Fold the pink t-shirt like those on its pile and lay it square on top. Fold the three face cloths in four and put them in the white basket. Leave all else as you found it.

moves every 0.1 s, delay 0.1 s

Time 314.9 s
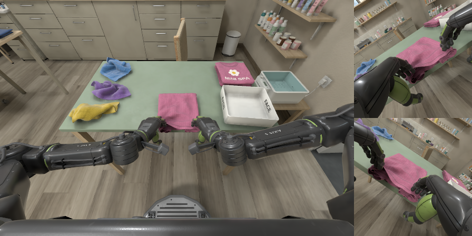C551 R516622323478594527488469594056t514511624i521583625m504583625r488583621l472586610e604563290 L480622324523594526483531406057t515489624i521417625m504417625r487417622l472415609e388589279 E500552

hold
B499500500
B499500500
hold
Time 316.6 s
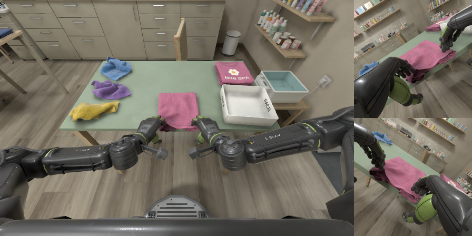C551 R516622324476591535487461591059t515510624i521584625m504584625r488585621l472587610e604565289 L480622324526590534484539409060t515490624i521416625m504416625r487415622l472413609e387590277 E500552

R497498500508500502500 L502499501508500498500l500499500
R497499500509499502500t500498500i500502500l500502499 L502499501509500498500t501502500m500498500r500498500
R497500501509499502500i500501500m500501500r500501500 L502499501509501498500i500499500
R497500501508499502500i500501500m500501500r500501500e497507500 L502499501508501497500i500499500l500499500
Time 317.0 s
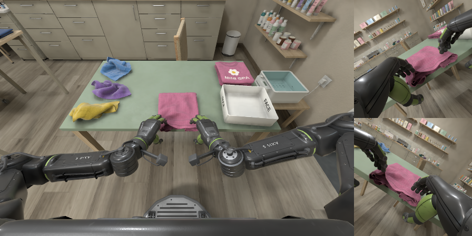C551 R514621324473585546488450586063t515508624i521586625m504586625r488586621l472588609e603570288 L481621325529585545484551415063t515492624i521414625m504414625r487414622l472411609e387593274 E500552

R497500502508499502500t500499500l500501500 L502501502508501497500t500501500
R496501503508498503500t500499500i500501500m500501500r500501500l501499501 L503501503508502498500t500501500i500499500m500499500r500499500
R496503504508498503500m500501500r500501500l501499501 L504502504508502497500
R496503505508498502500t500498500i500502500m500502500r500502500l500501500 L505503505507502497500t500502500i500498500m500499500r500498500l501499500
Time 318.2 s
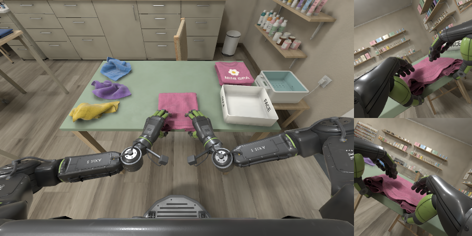C551 R510624336464570562488430571067t515506624i521588625m504588625r487589621l472590609e600576289 L486624337538570561484570430067t515494624i521412625m504412625r487411622l473411609e389598272 E500552

hold
R500499500 L500499499
R500498501 L500498500500499499500
R499496501501501499500 L500496501
R500495501 L500495501
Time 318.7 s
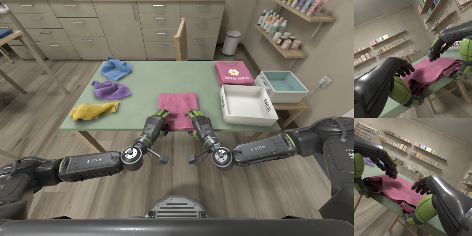C551 R510623336464570562488431571067t515506624i521588625m504588625r487589621l472590609e600575289 L486623337538570561485570430068t515494624i521412625m504412625r487411622l473411609e389598272 E500552

R500494500 L500494500
R500494499 L500493499
R500493499 L500493500
R500493501499500500500 L500494501
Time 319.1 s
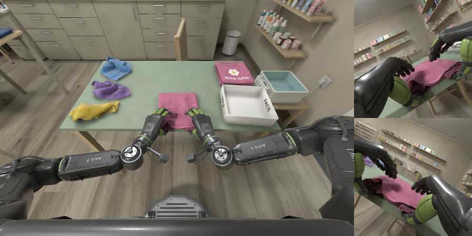C551 R510621337465570563488430570067t515506624i521588625m504588625r487589621l472590609e600575290 L486621337538570561485570430068t515494624i521412625m504412625r487411622l473411609e389597272 E500552

R500494502 L500494502499500501500
R500495503499500500500 L500495503
R500496503498500500500 L500496503499500501500
R500498503498500499500 L500498503498500501500
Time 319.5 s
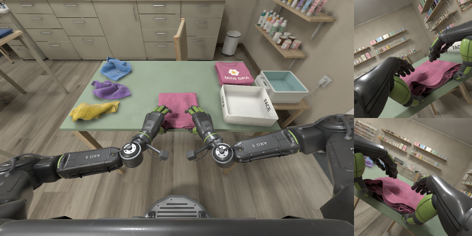C551 R510619338465570562488431572067t515506624i521588625m504588625r487589621l472590609e600573290 L486619338538570560484569429068t515494624i521412625m504412625r487411622l473411609e389596274 E500552

R500499504e499493504 L500498504498500500500
R500499505498500499500 L500499505498500500500
R501499505 L499500505498500501500
R501499505498500499500 L499499505498500501500
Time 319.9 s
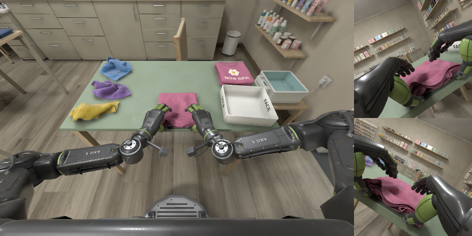C551 R510619340466573560487434574067t515506624i521588625m504588625r487589621l472590609e600571291 L486619340537573558484566427068t515494624i521412625m504412625r487411622l473411609e389595275 E500552

R502500504 L499499504
R502499504499500500500 L499500504499500501500
R501499504499500500500 L499500503499500501500
R501500503499500499500 L500499502499500500500
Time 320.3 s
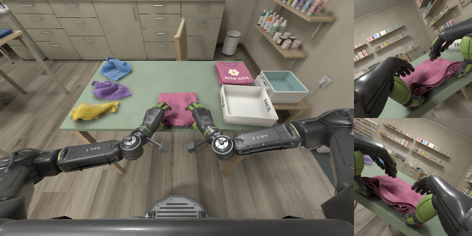C551 R510619342467574558486435575067t515506624i521588625m504588625r487589621l472590609e600569291 L485619342537574556483565426068t515494624i521412625m504412625r487411622l473411609e390594277 E500552

L500499501
hold
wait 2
Rt499499500
R500500499499500500500t499503500i500498500m500499500r500494500l500494500 L499500499499500501500t500497500i500503500m500501500r500507500l499505500
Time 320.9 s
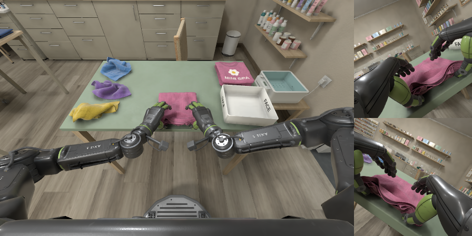C551 R511619343468575557486436576067t516506624i521588625m504588625r487589621l472590609e600569291 L485619343536575555483564425068t515494624i521412625m504412625r487411622l473411609e390593277 E500552

R500501499497500500500t500509500i500495500m500498500 L499501499497500501500t500491500i500506500m500502500l499505500
R500501499496500500500t500517499i500491500m500495500r500494500 L499501499496500501500t500495500i500503500m500501500l499504500e499494506
R500501499496500500500t501528496i499485499m500491499r500496500l500498500 L500502499496500501500t500484499i499509500m500505500r500503500l500501498e499494506
R500501498496500500500t501525495i499485499m500490499r500495500l500496500 L500501499496500501500t500498500i500504500m500505500l499495498
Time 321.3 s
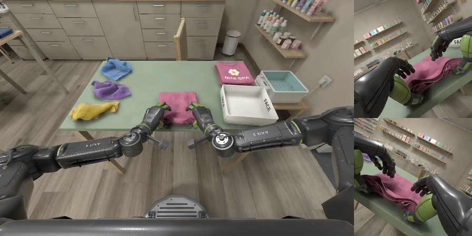C551 R511620343468578554486439578055t516514624i521583625m504586625r487583622l472584609e601568291 L485620343535577553482561422059t515489624i521416625m504414625r487418622l473419611e389592278 E500552

R501501499497500499500t499491501i500502500m500497500r500499500l500499500 L499501498496501501500i500503500m500505500
R501501499497500499500t499484503i501505501m500498501r500498500l500497500 L499502498496501501500t500502500i500502500m500505500r500503500l500500499
R500501499496500500500l500499500 L500502499497500501500t500496500m501500500r500505500l500507500
R500501499496500500500t500497500i500498500m500496500r500496500l500496500 L500501499497500501500t500487499i500506500m500501500
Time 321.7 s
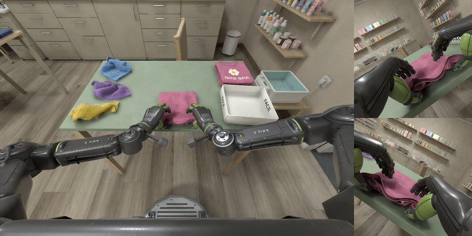C551 R511621342468581550485444582041t515521624i521577625m504579625r487580622l472582609e601567292 L484621343535581547481556419051t515485624i521421625m504419625r487420622l472415609e389590280 E500552

R501501499496500499500t500501500m500497500 L499501499496500501500t500497500i500502500m500501500r500505500l500506500
R502501499496500499500t500504500i500498500m500499500r500494500l500494500 L499501499496500501500t500491498i500506499m500506499r500504500l500504500
R501501499496500499500t500513498i500494499m500498499r500495500l500495500 L499501499496500501500t500502500i500503500m500504500l500502500
R501501499496500499500t501521495i500490498m500495498r500495500l500496500e498495502 L499501499496499501500t500499500i500504500m500505500r500503500l500503500
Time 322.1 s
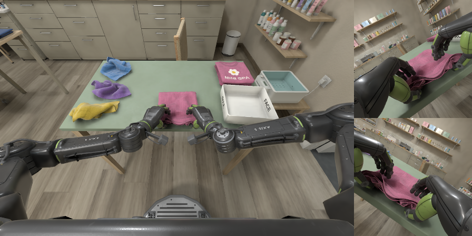C551 R511622342469584544485450585040t516520624i521575625m504576625r488574622l472576609e601565292 L484622343533584542480550416037t516476623i521426625m504423625r487426622l472424609e389588281 E500552

R501501499496500500500t502530491i499484497m500491498r500497500l500497500e497493503 L499501499496499501500m500504501
R501501499496501500500t502519494i500489498r500496500l500496500e499495502 L499500499496500501500t500498500i500504500m500504500r500504500l500504500
R501501499496501499500t499488504i500502502m500498502e499495502 L499500500496500501500m500505500l500503500
R500501499497500499500t498483506i500506502m500499502r500496500l500496500 L499501499497500501500t500497501i500504501m500505500r500505500l500505500
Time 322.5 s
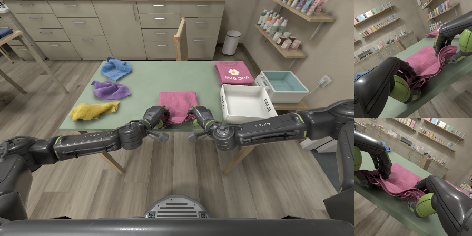C551 R512623342470587539485456588007t517543619i521564624m504568623r488569622l472571609e601563293 L484623342532587537480544413032t516476624i521430625m504428625r487430622l472428609e389587282 E500552

R500501499497500499500m500498502 L499501499497500500500t499503500i500504500m500505500
R501500499497500499500t500508498i500495499m500498499r500496500l500496500 L499500499497500501500i500504500m500505500r500505500l500505500
R501500499497500500500t502523492i500486496m500495497r500496500l500496500 L499500500498500501500t499505500i500504500m500505500
R501500499498500500500t502520494i500488497m500497498 L500501499498500501500t500490499i500505499m500501499r500504500l500504500
